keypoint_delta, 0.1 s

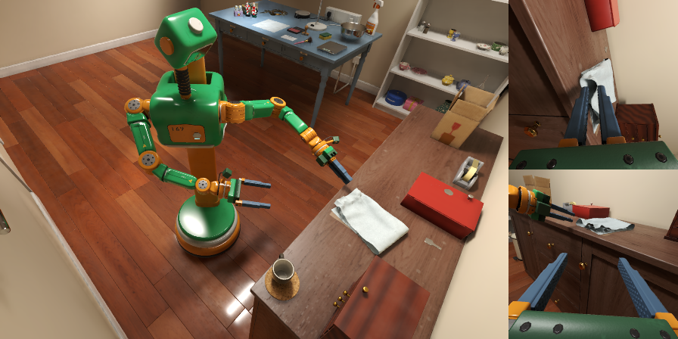R 80 724 563, 99 11 -6, -6 0 -100, 80. L 387 712 640, 61 31 -73, 10 -94 -32, 13. Camera 1554, 3 72 69, 100 -5 0

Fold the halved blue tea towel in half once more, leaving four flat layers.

R500500500 L504493499494506497501504503
